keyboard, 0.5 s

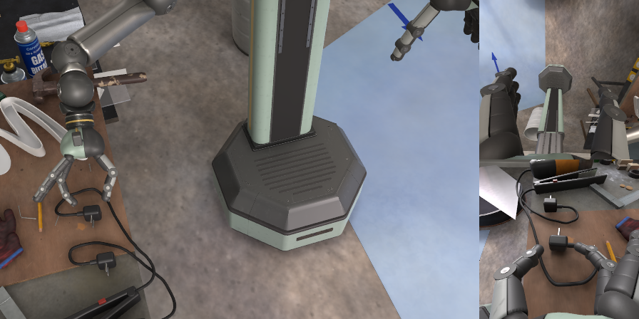R -320 991 688, 14 57 -81, -96 -11 -24, 49, tips 0 -35 145, 23 103 129, 0 33 147, -23 103 129. L 337 618 744, 0 100 0, -95 0 -31, 126, tips 0 76 145, 23 -74 147, 0 -74 147, -23 -74 147. Camera 1834, 0 78 62, 100 0 0

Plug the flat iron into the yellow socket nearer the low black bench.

R> d3 f11 s10
